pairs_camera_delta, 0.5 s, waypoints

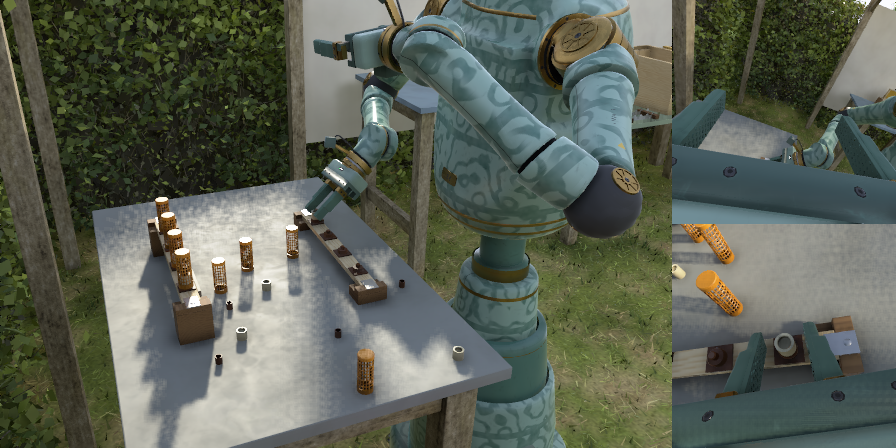R -46 -31 1444, -68 74 -3, -44 -37 82, 38. L 27 -294 1019, -48 -32 82, 87 -31 40, 110. Base. Camera 661, 0 -90 -44

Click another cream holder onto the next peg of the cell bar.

R: position x=-12 y=-52 z=-15 rotation rx=-0.1 ry=-0.9 rz=-0.5 | L: position x=+0 y=+0 z=+0 | base forward=+0 left=+0 turn_left=+0.0
